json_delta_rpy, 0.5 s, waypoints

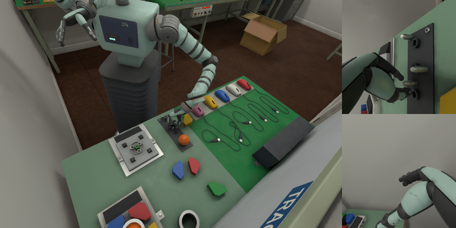R 380 4 460, 68 51 -53, 60 -80 0, 81, tips 13 -10 103, 18 89 104, 3 90 105. L 345 364 36, 47 9 -88, -19 98 0, 9, tips 13 -24 104, 13 -54 105, 5 -36 62. Base. Camera 829 383 742, -63 -5 -78, -20 98 9

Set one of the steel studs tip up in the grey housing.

{"right": {"position": {"x": 0.6, "y": 0.1, "z": -0.2}, "rotation": {"roll": 0.3, "pitch": 0.0, "yaw": 0.0}}, "left": {"position": {"x": 0.0, "y": 0.0, "z": -6.0}, "rotation": {"roll": -0.1, "pitch": -0.2, "yaw": 0.2}, "grip": 0.07, "thumb": {"thumb_x": -0.1, "thumb_y": -4.5, "thumb_z": 0.0}, "index": {"index_x": 0.0, "index_y": 3.5, "index_z": 0.0}, "middle": {"middle_x": 0.0, "middle_y": -0.1, "middle_z": -0.6}}, "base": {"forward": 0.1, "left": 0.0, "turn_left": 0.0}}
